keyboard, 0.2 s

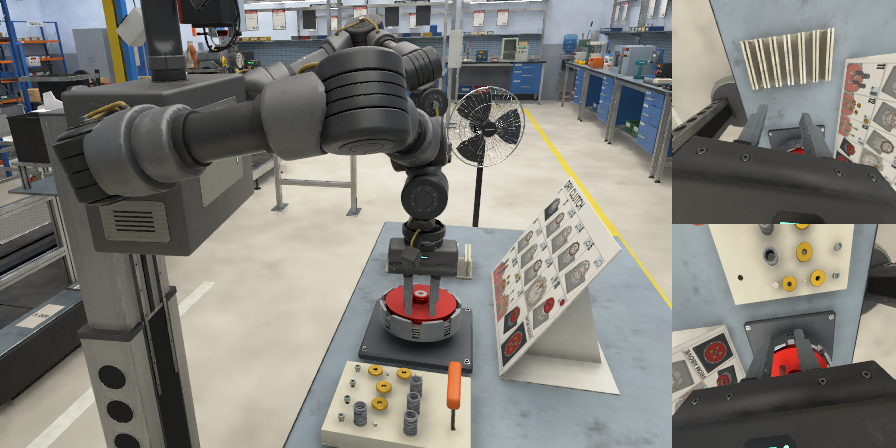R 136 442 743, 0 100 0, -99 0 16, 30. L 203 353 1127, 0 100 0, 83 0 -56, 46. Base. Camera 575, -1 36 93, 100 2 0

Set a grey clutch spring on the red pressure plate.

R> a9 f12 s46 q2
